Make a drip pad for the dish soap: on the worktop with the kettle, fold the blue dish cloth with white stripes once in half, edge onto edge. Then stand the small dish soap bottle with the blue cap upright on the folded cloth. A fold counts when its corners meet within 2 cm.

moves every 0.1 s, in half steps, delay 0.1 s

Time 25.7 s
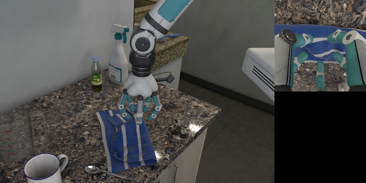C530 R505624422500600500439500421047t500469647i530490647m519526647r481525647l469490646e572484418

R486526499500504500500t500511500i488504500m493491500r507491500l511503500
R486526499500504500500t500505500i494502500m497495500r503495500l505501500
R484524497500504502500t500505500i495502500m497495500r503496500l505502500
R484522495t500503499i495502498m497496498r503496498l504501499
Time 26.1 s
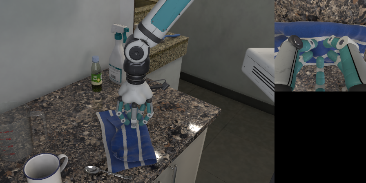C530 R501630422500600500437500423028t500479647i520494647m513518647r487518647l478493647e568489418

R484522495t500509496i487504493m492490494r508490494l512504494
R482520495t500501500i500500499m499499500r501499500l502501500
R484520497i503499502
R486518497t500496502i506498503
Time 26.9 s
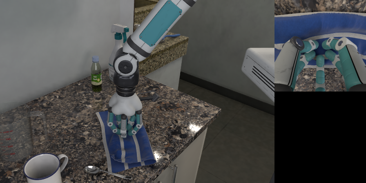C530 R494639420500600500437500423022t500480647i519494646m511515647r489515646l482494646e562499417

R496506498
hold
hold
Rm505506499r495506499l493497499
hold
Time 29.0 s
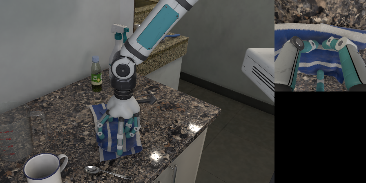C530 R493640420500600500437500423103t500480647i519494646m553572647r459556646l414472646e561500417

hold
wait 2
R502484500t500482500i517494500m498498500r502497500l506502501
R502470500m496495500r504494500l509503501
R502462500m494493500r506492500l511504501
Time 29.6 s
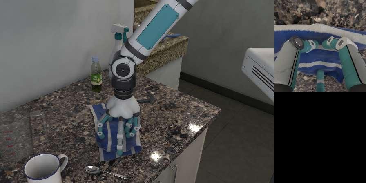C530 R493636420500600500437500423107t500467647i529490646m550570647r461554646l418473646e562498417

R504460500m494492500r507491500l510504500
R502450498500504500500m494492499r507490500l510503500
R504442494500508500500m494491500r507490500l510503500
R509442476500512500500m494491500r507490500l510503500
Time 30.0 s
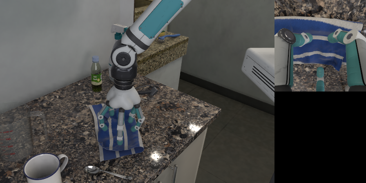C530 R493628419500600500435500424095t500462647i535488646m543560647r468544646l430477647e566491417

R512450461500516500500m494491500r507491500l511504500
R510470469500512498500m494491500r507491500l511504500
Rm493491500r503496500l511504500
Rm493491500r502496500l511503500
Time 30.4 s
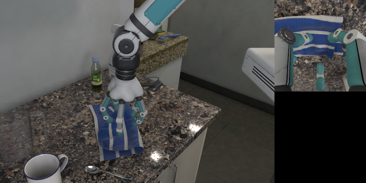C530 R495620413500600501429500430077t500462647i536488646m536549647r476533647l443482647e569487414

Rm493491500r501498500l511503500
Rm493491500l511503500
Rm493490500l511504500
Rt500495500i505498500m498497500r502497500l503501500
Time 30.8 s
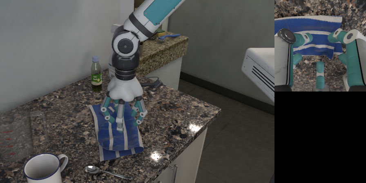C530 R495620413500600500429500430066t500462647i536488646m528539647r478531646l455485647e569487414

Rt500474501i516495502m500499500r505494502l484495501
Rt500473502i517495503r505494502l484495501
Rt500471499i517495501r505494501l485495500
Rt500471495i518494500r506491499l491497499
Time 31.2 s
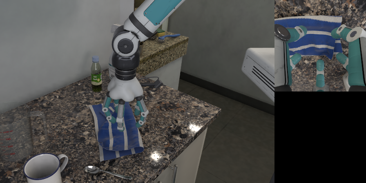C530 R495620413500600500429500430077t500438648i550484649m526536647r482526648l445482648e569487414

Rt500471492i518494499r506492498l494498499
Rt500475491i518494498
Rt500482492i518494496r502497499
Rt500488495i518494495
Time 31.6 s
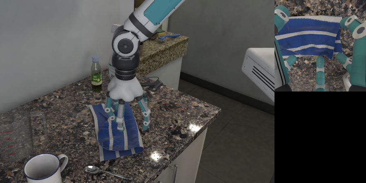C530 R495620413500600500429500430094t500401638i574476647m527536647r488517647l438480647e569487414

Rt500491497i517494494
Rt500493497i517494493
Rt500492496i517495492
Rt500492495i515496492
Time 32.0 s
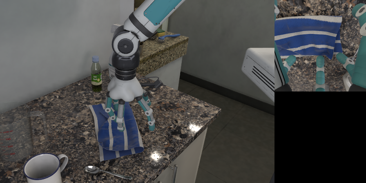C530 R495620413500600500429500430100t500391635i593470641m527536647r488517647l438480647e569487414

Rt500492495i512496493
R493502518500510502500t500493495i509497494
R482508543500524502500t500493494i507497495
R477512557500532500500
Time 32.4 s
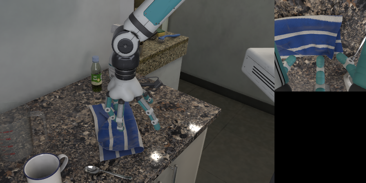C530 R493620416500600500425500434107t500381628i608465632m527536647r488517647l438480647e568488416

R477512561500532500500
R477512559500532500500t500498498i501500499
R477510557500534500500
R477510559500534500500
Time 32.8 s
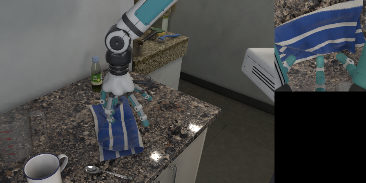C530 R488623429500600500411500454109t500378625i611464630m527536647r488517647l438480647e565494422

R477512559500532502500
R475512557500532502500
R475510557500532500500
R477512559500532500500
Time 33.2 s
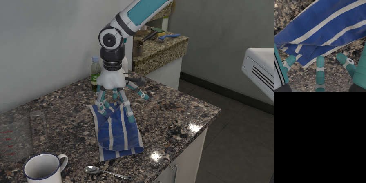C530 R482626442500600500402500478109t500378625i611464630m527536647r488517647l438480647e562502429

R477512557502532502500
R486506541502524502500
R495500516
hold
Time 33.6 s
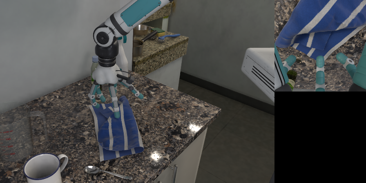C530 R478629452500600500400500498109t500378625i611464630m527536647r488517647l438480647e560507433

hold
hold
hold
R502498498
R502498496
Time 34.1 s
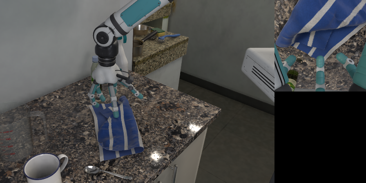C530 R478628452500600500400500497109t500378625i611464630m527536647r488517647l438480647e560507433

hold
hold
R500516498
R498536498
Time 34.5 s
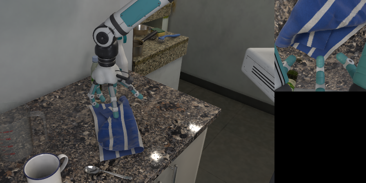C530 R477630452500600500400500497109t500378625i611464630m527536647r488517647l438480647e560509433

R498546498
R498540500
R504532500
R506522500
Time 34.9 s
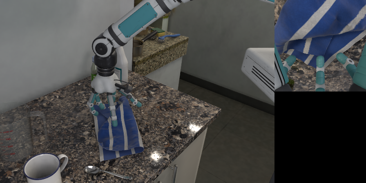C530 R477639452500600500400500497109t500378625i611464630m527536647r488517647l438480647e558515433

R504512498
hold
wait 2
Rr496506499
hold
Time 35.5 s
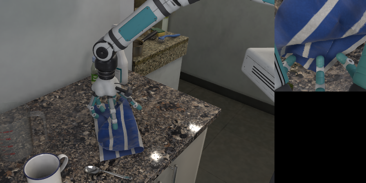C530 R477641451500600500400500497109t500378625i611464630m526536647r488517646l438480647e557516433

Rr495507500
Rr494509501
Rr493509501
Rr494508501
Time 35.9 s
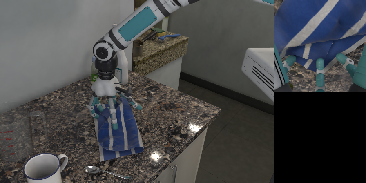C530 R477641451500600500400500497116t500378625i611464630m526536647r482525646l438480647e557516433

hold
hold
hold
Rr491512502
Rr490513502
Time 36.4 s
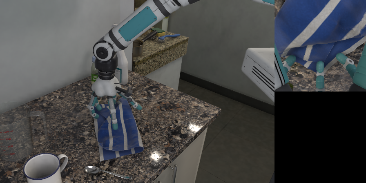C530 R477641451500600500400500497121t500378625i611464630m526536647r477532647l438480647e557516433

Rr490513502
Rr491513501
Rr492512500
Rr492512499
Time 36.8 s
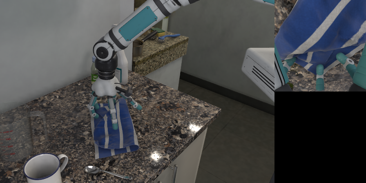C530 R477640451499600501400499497132t500378625i611464630m526536647r467544648l438480647e557516433

hold
hold
hold
hold
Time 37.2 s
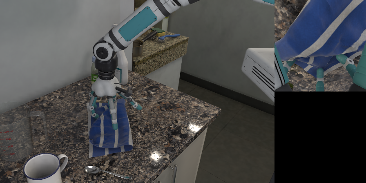C530 R477641451500600501400500497139t500377625i611464630m526536647r462552647l438480647e557516433

R504490500
R502480500498502500500
R500472502498508500500
R498468502500516500500
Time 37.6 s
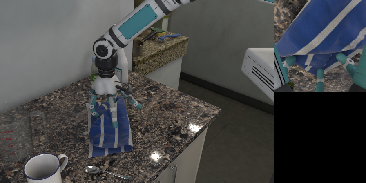C530 R477637452500600500400500501139t500377625i611464630m527536647r462553647l438480647e558514433

R492468504500524500500
R484468509500530500500
R475468513500532500500
R471470516500530500500
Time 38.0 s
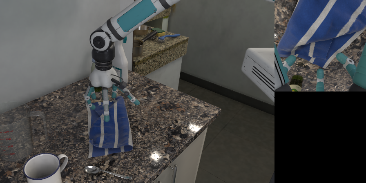C530 R472630454500600500403500523139t500377625i611464630m527536647r462553647l438480647e558514434

R482482509500518500500
R496492502
hold
hold
Rt500531521r510486500l494498501
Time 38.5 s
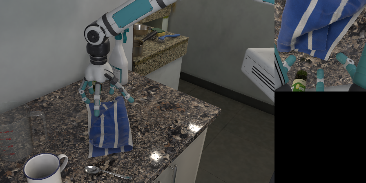C530 R470629455500600500404500528139t500377625i611464630m527536647r462553647l438480647e558516434

Rt500533521r505493503l483494497
Rt500530516r504494503l482494496
Rt500515505r504494503l483494495
Rr506491501l483495494
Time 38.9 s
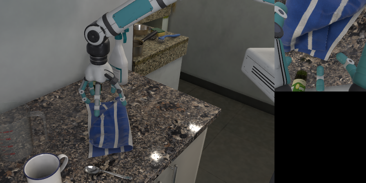C530 R470629455500600500404500528110t500411646i611464630m527536647r467545650l422474645e558516434

Rr507490501l487496495
Rr508490500l490497496
Rt500499500r508490500l493498498
Rt500498500r508489499l494498498
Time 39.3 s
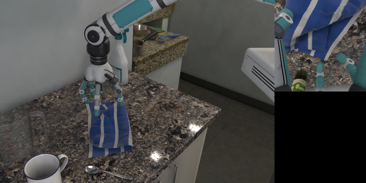C530 R470629455500600500404500528098t500415647i611464630m527536647r476533651l407470639e558516434

Rr508489498l495498498
Rr508489497l494498498
Rr508489497l495498498
R502500500l495498497
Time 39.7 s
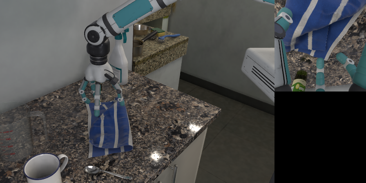C530 R470629455500600500404500528088t500413647i611464630m527536647r485520648l399467636e558516434

R504512500502490500500l496499498
R506526500504480500500l496499498
R504534498504478500500
R502532498504482500500
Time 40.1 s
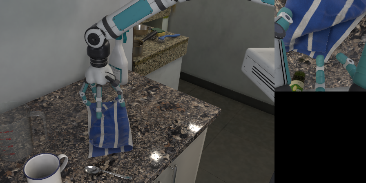C530 R471633455500600502402500519084t500413647i611464630m527536647r489515647l393465634e557519434

R502528500502490502500
R504524500
R504518500
R504516498
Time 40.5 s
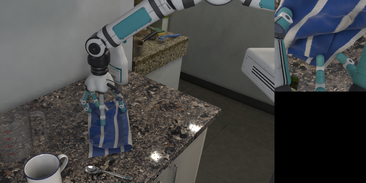C530 R471640455499600503401499513084t500413647i611464630m527536647r490514647l393465634e556523434

hold
hold
hold
Rr495506500
hold
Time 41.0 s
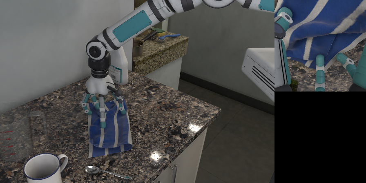C530 R471641455499600503401499513084t500413647i611464630m526536647r489515647l393465634e556523434

Rr496506500
Rr496507500
Rr495508500
Rr494508500
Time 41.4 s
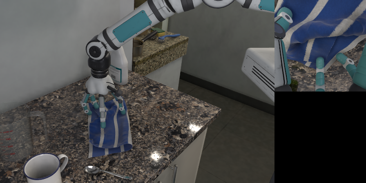C530 R471641455499600503401499513089t500413647i611464630m526536647r484522646l393465634e556523434

Rr495507501
Rr497504500
hold
hold
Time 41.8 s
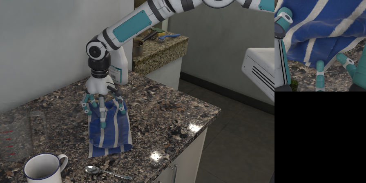C530 R471641455499600503401499513096t500413647i611464630m526536647r479529646l393465634e556523434

hold
Rr493510500
hold
hold
Rr497504500
